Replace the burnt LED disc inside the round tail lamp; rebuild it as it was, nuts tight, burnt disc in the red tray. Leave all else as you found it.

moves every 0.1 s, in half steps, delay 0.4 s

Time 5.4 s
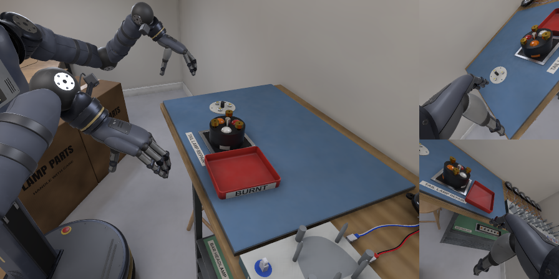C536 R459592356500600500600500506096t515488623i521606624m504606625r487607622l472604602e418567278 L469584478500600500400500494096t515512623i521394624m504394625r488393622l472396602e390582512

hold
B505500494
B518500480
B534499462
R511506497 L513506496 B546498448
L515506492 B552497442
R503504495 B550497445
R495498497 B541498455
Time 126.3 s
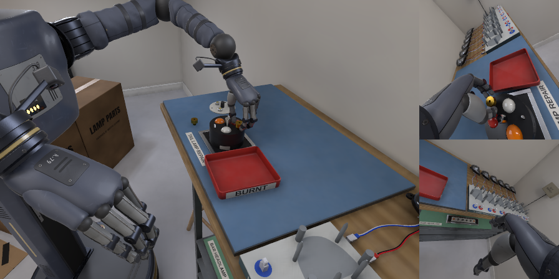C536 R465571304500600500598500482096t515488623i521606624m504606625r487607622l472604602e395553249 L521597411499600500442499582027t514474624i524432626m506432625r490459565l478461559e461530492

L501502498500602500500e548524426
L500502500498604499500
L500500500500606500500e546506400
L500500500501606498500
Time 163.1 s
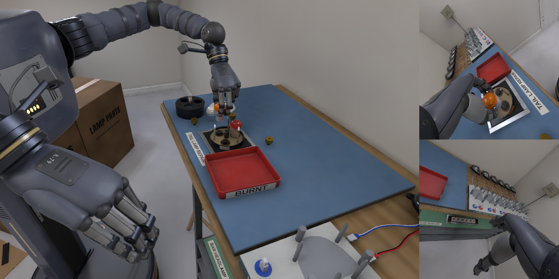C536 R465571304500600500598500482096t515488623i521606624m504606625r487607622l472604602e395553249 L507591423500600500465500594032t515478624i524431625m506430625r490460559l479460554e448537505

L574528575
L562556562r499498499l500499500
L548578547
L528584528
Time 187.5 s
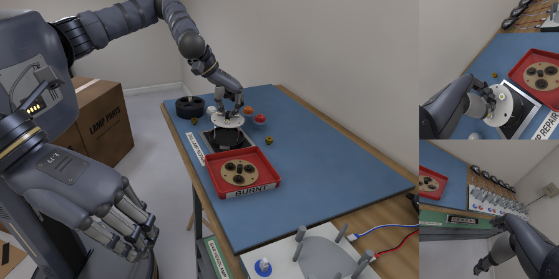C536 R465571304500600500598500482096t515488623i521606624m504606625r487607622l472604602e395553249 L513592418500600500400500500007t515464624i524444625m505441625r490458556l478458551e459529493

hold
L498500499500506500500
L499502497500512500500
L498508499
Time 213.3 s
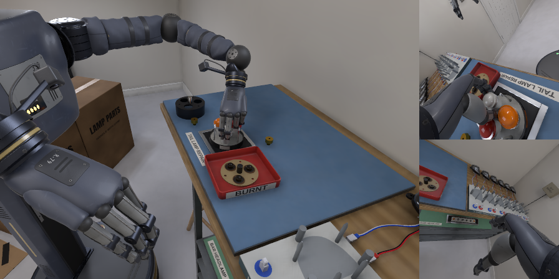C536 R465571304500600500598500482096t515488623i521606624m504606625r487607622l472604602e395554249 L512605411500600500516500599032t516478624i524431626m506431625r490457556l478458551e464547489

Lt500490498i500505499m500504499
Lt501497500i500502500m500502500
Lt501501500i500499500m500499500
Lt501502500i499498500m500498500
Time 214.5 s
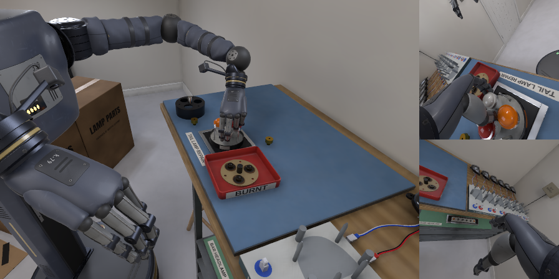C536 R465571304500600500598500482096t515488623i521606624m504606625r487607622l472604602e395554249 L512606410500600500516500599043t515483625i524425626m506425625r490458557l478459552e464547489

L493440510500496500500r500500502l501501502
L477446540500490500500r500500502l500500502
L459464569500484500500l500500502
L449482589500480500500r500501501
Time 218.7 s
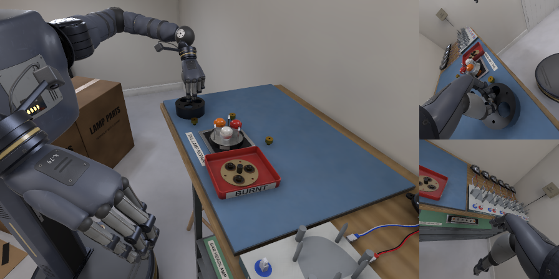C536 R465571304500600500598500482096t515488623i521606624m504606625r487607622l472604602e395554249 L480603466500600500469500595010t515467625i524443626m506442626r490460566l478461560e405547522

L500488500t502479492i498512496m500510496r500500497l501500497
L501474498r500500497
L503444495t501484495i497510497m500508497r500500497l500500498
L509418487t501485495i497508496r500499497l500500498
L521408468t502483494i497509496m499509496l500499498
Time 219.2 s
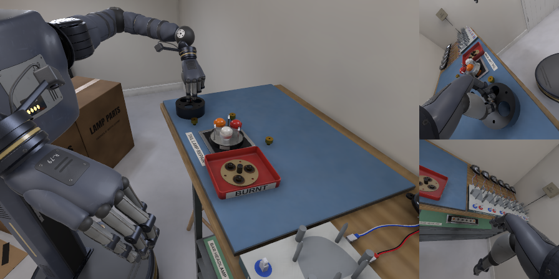C536 R465571304500600500598500482096t515488623i521606624m504606625r487607622l472604602e395554249 L480603466500600500469500595007t515465624i524443625m506443625r490460563l479461557e405547522

L534418448502502501500t502480493i498511496
L549440428t502479492i498511496m499510495r499499499l500499499
L559464418r499499499l500499499
L562482411e596478467
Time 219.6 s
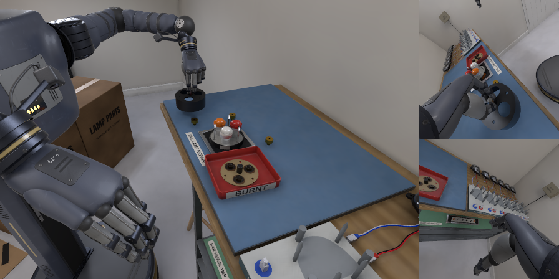C536 R465571304500600500598500482096t515488623i521606624m504606625r487607622l472604602e395554249 L481592464500600500469500595007t515465624i524444626m507443625r491460559l479461553e406546522

L562494411r500499499l500499499e595476460
L563498409e592476453
L561500408e588486449
L562500411499502497500e584490442
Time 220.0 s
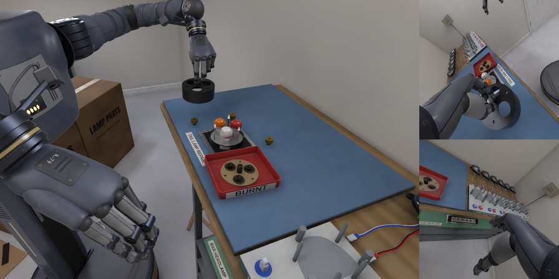C536 R465571304500600500598500482096t515488623i521606624m504606625r487607622l472604602e395554249 L491579450499600501470499595006t515465624i525444626m506443625r490459557l479459552e423543519

L554504422e573490443
L536514449e545492461
L517520475e521504482
L505514491e508506493
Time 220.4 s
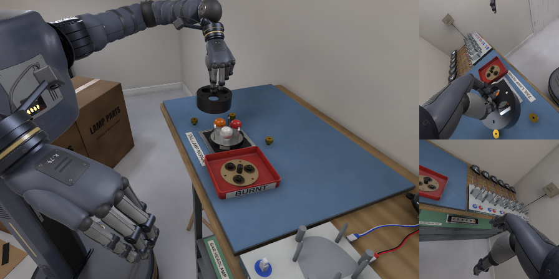C536 R465571304500600500598500482096t515488623i521606624m504606625r487607622l472604602e395554249 L504578431499600501470499595006t515465624i525444626m506443625r490458556l478458551e444539509

L501508498
hold
hold
hold
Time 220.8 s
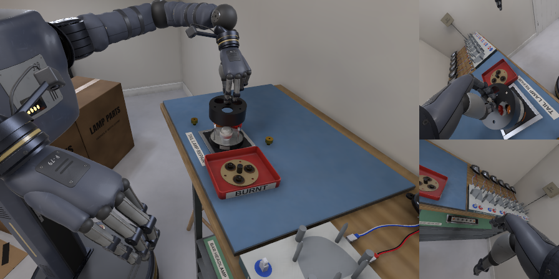C536 R465571304500600500598500482096t515488623i521606624m504606625r487607622l472604602e395553249 L513581418500600501471499596006t515465624i525444626m506443625r490458556l478458551e455538500

hold
hold
L500500500497502501500
L500502500494506499500
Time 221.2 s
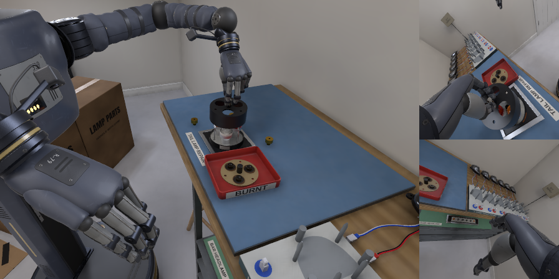C536 R465571304500600500598500482096t515488623i521606624m504606625r487607622l472604602e395553249 L513582418500600500471500596006t515465624i525444626m506443625r490458556l478458551e455538500

L499502502494508499500i497512495r500499499
L498504504494506499500
L497516501496504500500
L498526499
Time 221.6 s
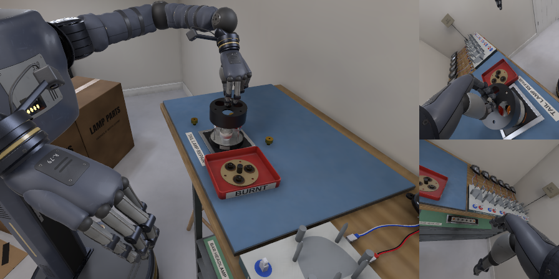C536 R465571304500600500598500482096t515488623i521606624m504606625r487607622l472604602e395553249 L513582418500600499472501596006t515465624i525444626m506443625r490458556l478458551e455539500

L500534500
L500536500
L500536500
L499534502
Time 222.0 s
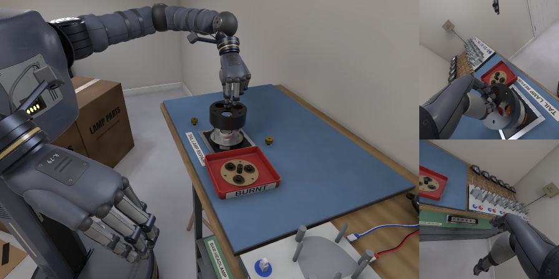C536 R465571304500600500598500482096t515488623i521606624m504606625r487607622l472604602e395553249 L513584418501600495476505597006t515465624i525444625m506443625r490457556l478458551e454541501

L500532500
L500528500
L500518500
L500510500
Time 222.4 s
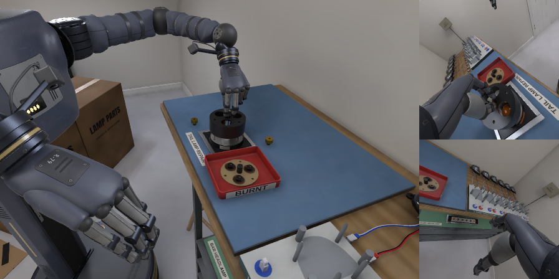C536 R465571304500600500598500482096t515488623i521606624m504606625r487607622l472604602e395553249 L513592418500600495476505597006t515465624i525444625m506443625r490457556l478458551e454543501

hold
L498500499
hold
hold
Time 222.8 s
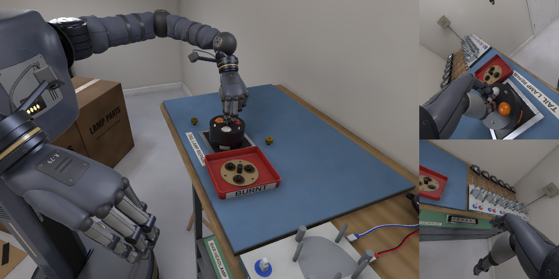C536 R465571304500600500598500482096t515488623i521606624m504606625r487607622l472604602e395553249 L513597418500600495476505597006t515465624i525444625m506443625r490457556l478458551e454546501

Lt501485495i497509497m500508497
L500498500500498500500t500495499i499503499m500503499
Lt500501500i500499500m500499500
Lt500502500i501498500m500498500
Lt500503500i500497500m500497500
L500500500t500503500i500496500m500496500
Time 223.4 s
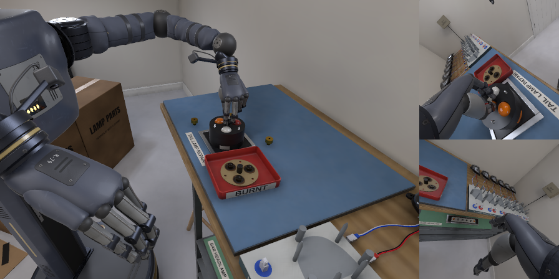C536 R465571304500600500598500482096t515488623i521606624m504606625r487607622l472604602e395553249 L513598418501600495476505597006t515465624i524444626m506443625r490457556l478458551e454546501

Lt500508500i499490500m500491500r500501504l500500503
Lt500506500r500501503l500501503
Lr500502506l501502506
Lr500501504l500501503
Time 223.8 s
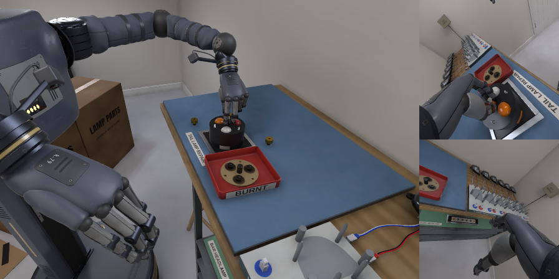C536 R465571304500600500598500482096t515488623i521606624m504606625r487607622l472604602e395553249 L513598418501600495475505597012t515468624i525441626m506440626r490457556l478458551e454546501

Ll500500503
Re500500500 L500488500502500501500r500500502l500500502e501488498
L500468500504500500500r500500502e505480496
L515458497506478501500r500500502e505474494
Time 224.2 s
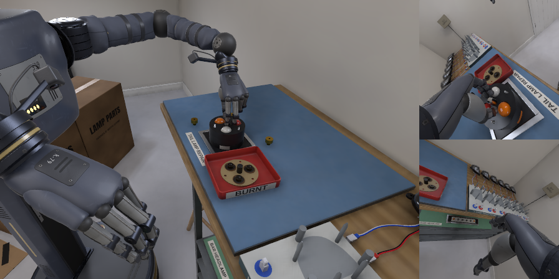C536 R465571304500600500598500482096t515488623i521606624m504606625r487607622l472604602e395553249 L513598418501600495475505597028t515474624i524432626m506432626r490459560l478460555e454546501

L539462494508442502500r500500502l501500501e511470488
L557476491505418503500e513464484
L562490489502412501500
L564498490500408500500l500501501
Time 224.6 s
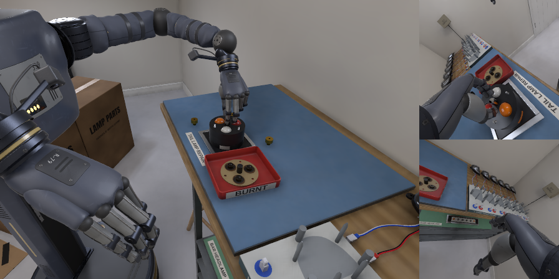C536 R465571304500600500598500482096t515488623i521606624m504606625r487607622l472604602e395553249 L513595418500600497475503597029t515475624i524431626m506431626r490459564l478460558e454544500

L566502489501402498500e540496453
L571506490501396498500
L576522488501394498500
L574542489501398498500
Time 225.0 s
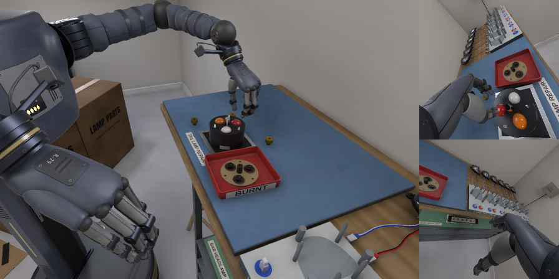C536 R465571304500600500598500482096t515488623i521606624m504606625r487607622l472604602e395554249 L523589417499600500430499572029t515475624i524431626m506431626r490459565l479460559e458537497

L557570491503418499500
L537582494503444499500e536534426
Re498498499 L516566499500470500500e519522458
L504538502e506512485
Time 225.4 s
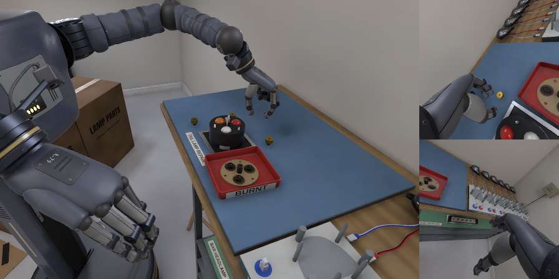C536 R465571304500600500598500482096t515488623i521606624m504606625r487607622l472604602e395554249 L539591415499600500400499505029t515475624i524431626m506431626r490459566l479461560e468536483

L499518502e502512496
L501506498
hold
hold
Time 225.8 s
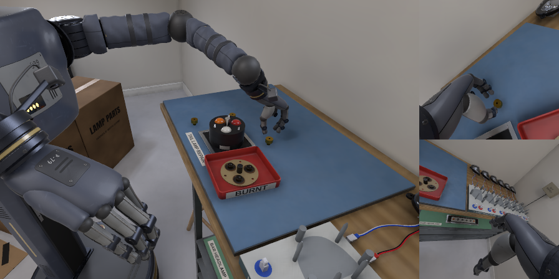C536 R465571304500600500598500482096t515488623i521606624m504606625r487607622l472604602e394553249 L547605413499600500408499462029t515475624i524431626m506431626r490459566l479461560e476541468

hold
L497512501
L497524501
L497528501
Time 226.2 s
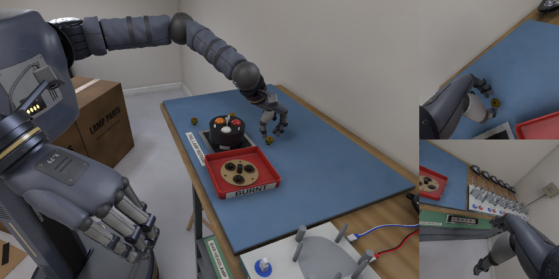C536 R465571304500600500598500482096t515488623i521606624m504606625r487607622l472604602e395553249 L548607413500600500408499461029t515475624i524431626m506431626r490459566l479461560e476543467

L500522500
L500514500
L500510500
hold
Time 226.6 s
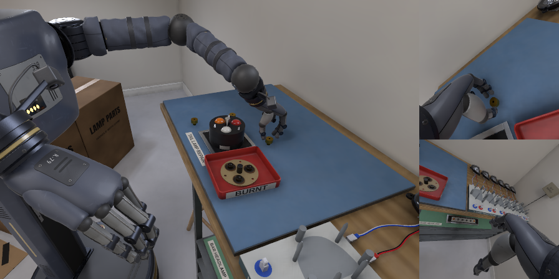C536 R465571304500600500598500482096t515488623i521606624m504606625r487607622l472604602e395553249 L547610413500600500408500461029t515475624i524431626m506431626r490459566l479461560e476544467

hold
hold
L500498500500498500500t500494500i500507500m500506500
hold
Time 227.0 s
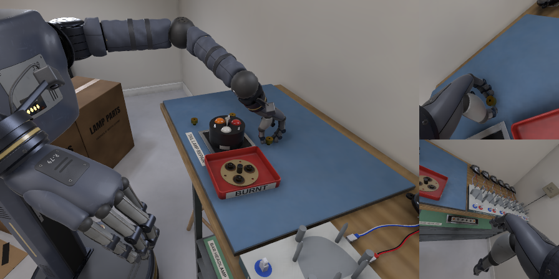C536 R465571304500600500598500482096t515488623i521606624m504606625r487607622l472604602e395553249 L547614413500600500408499461029t515475624i524431626m506431626r490459566l479461560e476546467

Lt500495500i500507500m500506500
Lt500500499i500503499m500506499
Lt501493498i499504498m500503498l500500499
Lt502486496i499506498m500505497r500500497l501500498
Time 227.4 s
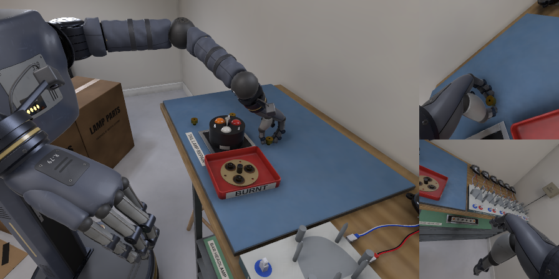C536 R465571304500600500598500482096t515488623i521606624m504606625r487607622l472604602e395553249 L547614413500600500408499461022t515472625i524435626m506434626r490459566l479461560e476546467

Lt502480494i499508498m500506497l501500497
L498500499500498500500m500507497r500500497
L498498499t502483495i498509497r500500497l501500497
L500492500i498510497m500508497
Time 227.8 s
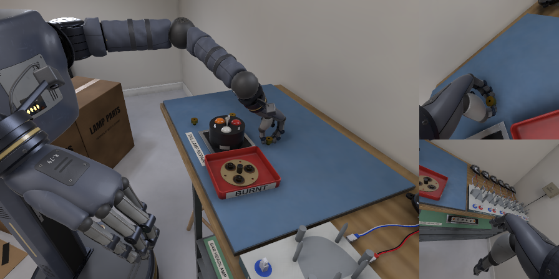C536 R465571304500600500598500482096t515488623i521606624m504606625r487607622l472604602e395553249 L547614413500600500408499461018t515472624i524438625m506438625r490459565l479461559e476546467

L499480502r500500497l500500498
L497450501500496500500i498509497r500500497l500500498
L494420499500488500500e497456501
L479404496500464500500r499499498l500499498
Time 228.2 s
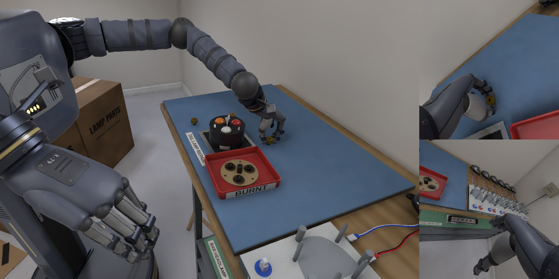C536 R465571304500600500598500482096t515488623i521606624m504606625r487607622l472604602e395553249 L547614413500600500408499460017t515470624i524438626m506437625r490460561l479461556e476546466

L464406495502438501500
L454430494502414501500
L445458494501398503500r500499499l500499499e514474430
L441484492501392503500e509458421
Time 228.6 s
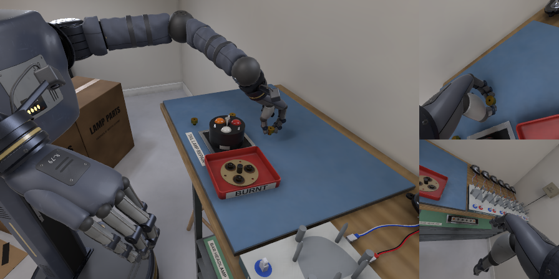C536 R465571304500600500598500482096t515488623i521606624m504606625r487607622l472604602e395554249 L546601413500600499412500453017t515470624i524438626m506438625r491460558l479461553e476541467

L442494495502390501500e504452423
L442498495502390501500r500499499l500499499e498456429
L445500494502396501500e493458440
L459510497502422501500e495478461
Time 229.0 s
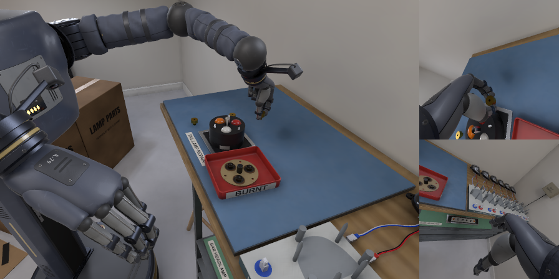C536 R465571304500600500598500482096t515488623i521606624m504606625r487607622l472604602e395554249 L536588412500600499458499409017t515470624i524438626m506438625r490458557l478460552e478534457

L476520499499450502500e499500484
L488520501499474502500e503510495
L495512502
L497504501500498500500
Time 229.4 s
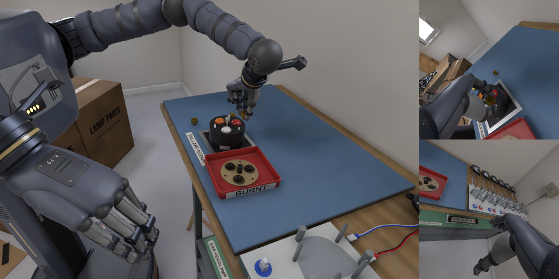C536 R465571304500600500598500482096t515488623i521606624m504606625r487607622l472604602e395553249 L524588411501600500532500405017t515470624i524438626m506438625r490458556l478458551e478524442

L498500499
hold
hold
L499506502
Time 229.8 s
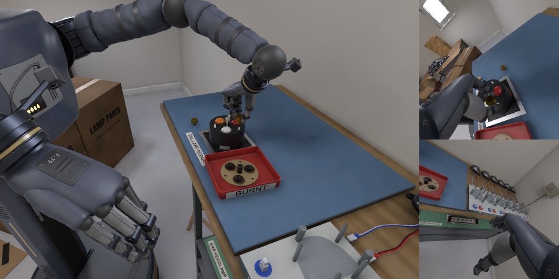C536 R465571304500600500598500482096t515488623i521606624m504606625r487607622l472604602e395553249 L522592411500600500547500412017t515470624i524438626m506438625r490458556l478458551e478525440

L499512502
L499514502
L499512502
L500512500
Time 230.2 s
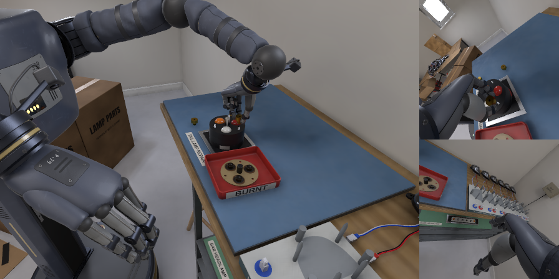C536 R465571304500600500598500482096t515488623i521606624m504606625r487607622l472604602e395553249 L522592411500600500547500412017t515470624i524438626m506438625r490458556l478458551e478525440

L500510500
L500506500
L500504500
hold
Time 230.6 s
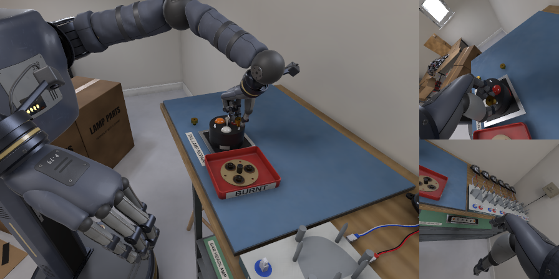C536 R465571304500600500598500482096t515488623i521606624m504606625r487607622l472604602e395553249 L521594411500600500547500412017t515470624i524438626m506438625r490458556l478458551e478526441

hold
hold
L500502500
L500506500
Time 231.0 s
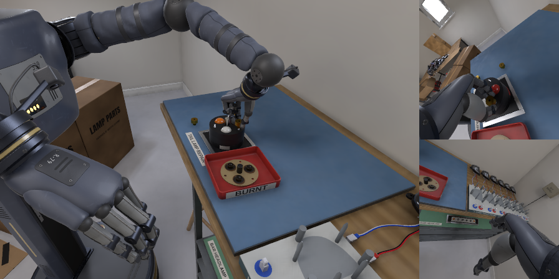C536 R465571304500600500598500482096t515488623i521606624m504606625r487607622l472604602e395553249 L522596411500600500547500412017t515470624i524438626m506438625r490458556l478458551e479527441

hold
L500502500
L498500499500508500500
L498500499500518500500
L499500502500534500500
L500500500500550500500
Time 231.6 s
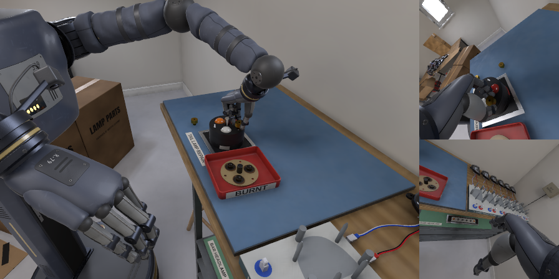C536 R465571304500600500598500482096t515488623i521606624m504606625r487607622l472604602e395553249 L522597411500600500547500412017t515470624i524438626m506438625r490458556l478458551e479528440

L500500500500574500500e490468528
L500500500500594500500
L499500502500602500500
L499500502500602500500e481468562
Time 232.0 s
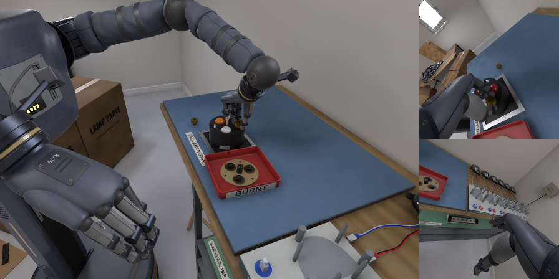C536 R465571304500600500598500482096t515488623i521606624m504606625r487607622l472604602e395553249 L522597411500600500535500406017t516470624i524438626m506438625r490458556l478458551e478526442

L499500502500602500500
L500500500500602500500
L500500500499602502500t500483495i499509497m499507497r500499500e473512594
L500500500497602501500
